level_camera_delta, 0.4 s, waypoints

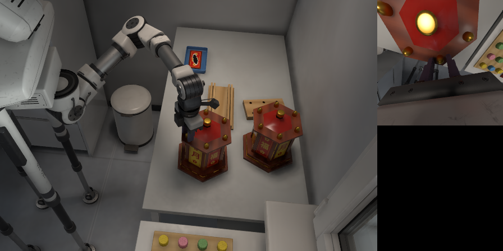R 28 900 687, 0 100 0, 47 -1 -88, 30. Base. Camera 1102, 3 78 63, 100 -3 0

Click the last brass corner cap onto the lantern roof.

R500481500500501500500 B501500500
